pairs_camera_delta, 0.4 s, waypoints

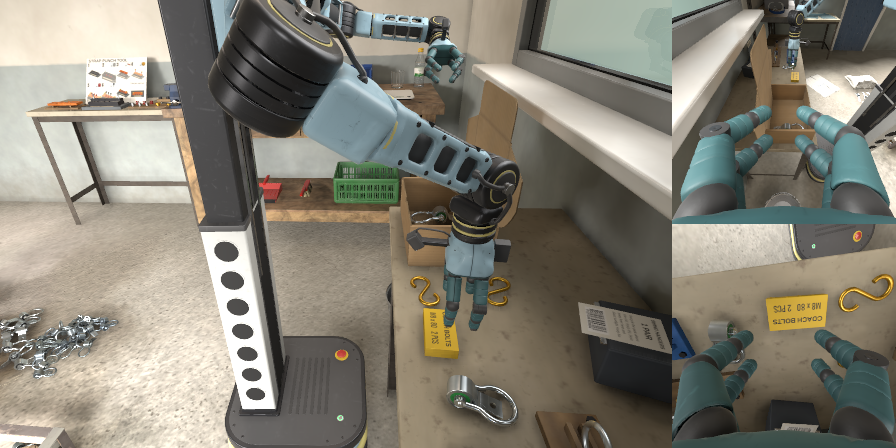R 200 126 624, 4 84 53, 21 -53 82, 63, tips 18 -39 131, 19 40 131, -19 40 131, -19 -40 131. L 303 -418 1078, -6 81 -58, -100 -1 9, 25, tips 18 21 132, 19 -21 131, -19 -20 131, -19 21 131. Base. Camera 1327, -4 -87 -49

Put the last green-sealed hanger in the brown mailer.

R: position x=-10 y=+81 z=-77 rotation rx=-2.8 ry=+2.1 rz=+1.9 grip=+1 thumb thumb_x=+0 thumb_y=+0 thumb_z=+0 index index_x=+0 index_y=+0 index_z=+0 middle middle_x=+0 middle_y=+0 middle_z=+0 ring ring_x=+0 ring_y=+0 ring_z=+0 | L: position x=+0 y=+0 z=+0 grip=-1 thumb thumb_x=+0 thumb_y=+0 thumb_z=+0 index index_x=+0 index_y=+0 index_z=+1 middle middle_x=+0 middle_y=+0 middle_z=+0 ring ring_x=+0 ring_y=+0 ring_z=+0 | base forward=+0 left=+0 turn_left=+0.0
